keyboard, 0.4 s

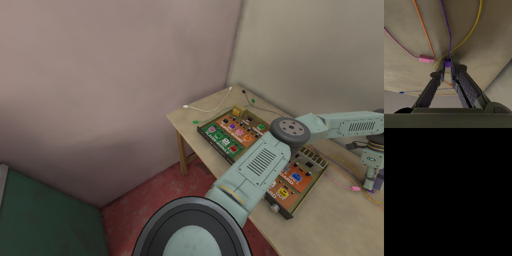R 660 520 188, 17 86 -48, 94 0 33, 12. Base. Camera 546, 0 75 67, 100 0 0

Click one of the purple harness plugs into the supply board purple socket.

> a2 r34 w2 x12
